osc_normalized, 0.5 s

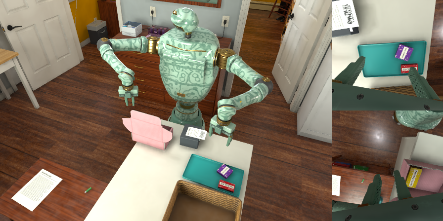R 424 -236 178, 0 -1 -100, -43 90 0, 27. L 524 343 209, -1 -1 -100, 29 96 -1, 90. Base. Camera 1352 415 1088, -69 -30 -66, -40 92 -1

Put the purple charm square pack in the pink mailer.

[0.000, 0.000, 0.000, 0.000, 0.000, 0.000, 0.51, 0.105, 0.364, -0.612, 0.001, -0.004, -0.113, -0.63, 0.000, 0.000, 0.000]
